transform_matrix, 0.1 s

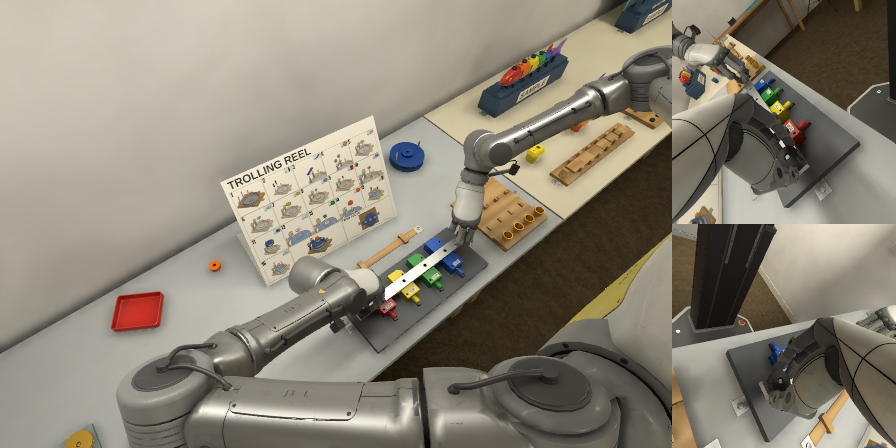R 435 -195 75, 0 -1 -100, -57 82 -1, 24, tips 15 28 134, 26 68 135, 7 68 135, -11 47 60. L 434 138 75, 1 0 -100, 17 98 0, 24, tips 15 -28 134, 26 -69 135, 6 -68 135, -11 -46 60. Base. Camera 157 421 952, 47 -35 -81, -60 -80 -1
right matrix: -0.823 -0.568 -0.003 0.435 -0.568 0.823 -0.009 -0.195 0.007 -0.006 -1.000 0.075; gripper: 0.024; thumb: 0.015 0.028 0.134; index: 0.026 0.068 0.135; middle: 0.007 0.068 0.135; ring: -0.011 0.047 0.060
left matrix: -0.985 0.174 0.009 0.434 0.174 0.985 -0.002 0.138 -0.009 0.000 -1.000 0.075; gripper: 0.024; thumb: 0.015 -0.028 0.134; index: 0.026 -0.069 0.135; middle: 0.006 -0.068 0.135; ring: -0.011 -0.046 0.060
base: 0.000 0.000 0.000

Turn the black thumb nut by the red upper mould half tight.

right matrix: -0.978 -0.210 0.005 0.436 -0.210 0.978 -0.003 -0.196 -0.004 -0.004 -1.000 0.074; gripper: 0.009; thumb: 0.016 0.048 0.129; index: 0.024 0.058 0.132; middle: 0.007 0.060 0.132
left matrix: -0.843 0.537 -0.001 0.434 0.537 0.843 0.000 0.139 0.001 0.000 -1.000 0.075; gripper: 0.009; thumb: 0.016 -0.050 0.128; index: 0.024 -0.057 0.131; middle: 0.006 -0.059 0.131; ring: -0.011 -0.047 0.060
